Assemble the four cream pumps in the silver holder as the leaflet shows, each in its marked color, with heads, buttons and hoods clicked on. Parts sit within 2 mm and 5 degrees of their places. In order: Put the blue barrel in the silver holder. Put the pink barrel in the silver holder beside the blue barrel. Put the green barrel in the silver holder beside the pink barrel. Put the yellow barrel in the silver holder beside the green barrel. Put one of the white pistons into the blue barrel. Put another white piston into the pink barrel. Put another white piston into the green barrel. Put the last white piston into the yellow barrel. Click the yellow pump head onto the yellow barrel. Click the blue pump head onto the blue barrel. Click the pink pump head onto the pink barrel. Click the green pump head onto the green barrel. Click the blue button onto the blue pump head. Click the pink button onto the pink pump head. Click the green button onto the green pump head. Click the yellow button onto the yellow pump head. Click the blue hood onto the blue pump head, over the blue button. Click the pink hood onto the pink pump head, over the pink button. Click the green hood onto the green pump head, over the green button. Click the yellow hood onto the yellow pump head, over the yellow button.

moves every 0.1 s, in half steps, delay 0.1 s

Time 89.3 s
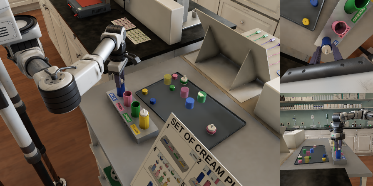C542 R471675460501600500473500404035e441610375

hold
hold
R500514500
R500506500
R500500500
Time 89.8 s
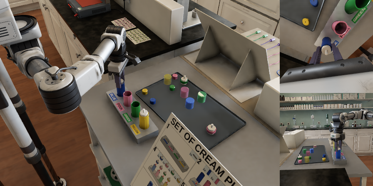C542 R471675460500600500473500404035e441610375

R499496503
hold
R500496500
R500498500
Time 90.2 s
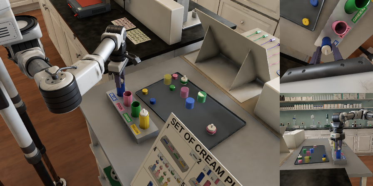C542 R471675460500600500473500404035e441609375

hold
hold
R500500500500500500515
hold
hold
